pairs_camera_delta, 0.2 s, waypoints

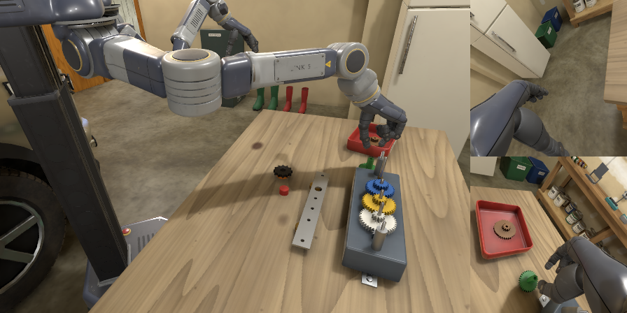R 337 -34 669, 7 84 53, 99 -12 5, 11, tips 15 28 124, 15 65 125, 7 44 74, -10 40 66, -21 39 59. L 25 -388 1066, 5 84 54, -95 21 -25, 96, tips 15 12 123, 21 -106 124, 4 -106 125, -13 -107 122, -28 -104 102. Base. Camera 429, -5 -84 -53

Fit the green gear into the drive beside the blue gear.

R: position x=+1 y=+10 z=+6 grip=+1 thumb thumb_x=+0 thumb_y=+0 thumb_z=+0 index index_x=+0 index_y=+0 index_z=+0 middle middle_x=+0 middle_y=+0 middle_z=+0 ring ring_x=+0 ring_y=+0 ring_z=-1 little little_x=+0 little_y=+0 little_z=-1 | L: position x=+0 y=+0 z=+0 rotation rx=+0.0 ry=+0.0 rz=-0.1 | base forward=+0 left=+0 turn_left=+0.0
